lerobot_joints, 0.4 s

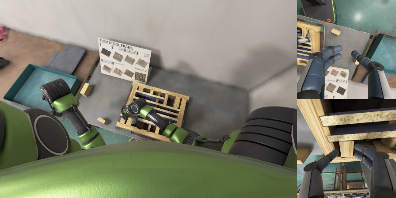R joints -50 -3 88 32 -55 150, 275 136 880, -25 6 -97, -28 -96 1, 40, tips 0 -29 145, 12 28 147, -12 28 147. L joints 31 -14 140 -30 -97 -141, 304 419 1114, 0 0 -100, 15 99 0, 22, tips 0 21 146, 12 -18 146, -12 -19 147. Torso joints 799. Base. Head 0 69. Camera 88 1 1778, 36 0 -93, 0 -100 0
{"right_j1.pos": -50.0, "right_j2.pos": -2.8, "right_j3.pos": 87.8, "right_j4.pos": 32.0, "right_j5.pos": -55.4, "right_j6.pos": 150.1, "right_grip.pos": 32, "right_thumb_x.pos": 0.0, "right_thumb_y.pos": -29.2, "right_thumb_z.pos": 144.8, "right_index_x.pos": 11.5, "right_index_y.pos": 28.0, "right_index_z.pos": 146.7, "right_middle_x.pos": -11.5, "right_middle_y.pos": 27.5, "right_middle_z.pos": 146.6, "left_j1.pos": 31.0, "left_j2.pos": -13.6, "left_j3.pos": 139.5, "left_j4.pos": -29.9, "left_j5.pos": -96.8, "left_j6.pos": -141.3, "left_grip.pos": 17, "left_thumb_x.pos": 0.0, "left_thumb_y.pos": 20.6, "left_thumb_z.pos": 145.8, "left_index_x.pos": 11.5, "left_index_y.pos": -18.2, "left_index_z.pos": 146.2, "left_middle_x.pos": -11.5, "left_middle_y.pos": -18.8, "left_middle_z.pos": 147.0, "t1.pos": 798.6, "forward.pos": 0.0, "left.pos": 0.0, "turn_left.pos": 0.0, "pan.pos": -0.1, "tilt.pos": 68.8}

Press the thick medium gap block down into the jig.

{"right_j1.pos": -48.9, "right_j2.pos": -7.2, "right_j3.pos": 93.0, "right_j4.pos": 32.2, "right_j5.pos": -56.7, "right_j6.pos": 149.5, "right_grip.pos": 33, "right_thumb_x.pos": 0.0, "right_thumb_y.pos": -29.6, "right_thumb_z.pos": 145.0, "right_index_x.pos": 11.5, "right_index_y.pos": 29.0, "right_index_z.pos": 146.7, "right_middle_x.pos": -11.5, "right_middle_y.pos": 27.7, "right_middle_z.pos": 146.6, "left_j1.pos": 31.0, "left_j2.pos": -13.5, "left_j3.pos": 139.5, "left_j4.pos": -29.9, "left_j5.pos": -96.8, "left_j6.pos": -141.3, "left_grip.pos": 17, "left_thumb_x.pos": 0.0, "left_thumb_y.pos": 20.5, "left_thumb_z.pos": 145.8, "left_index_x.pos": 11.5, "left_index_y.pos": -18.4, "left_index_z.pos": 146.1, "left_middle_x.pos": -11.5, "left_middle_y.pos": -18.7, "left_middle_z.pos": 147.0, "t1.pos": 798.6, "forward.pos": 0.2, "left.pos": 0.0, "turn_left.pos": 0.0, "pan.pos": -0.1, "tilt.pos": 68.7}
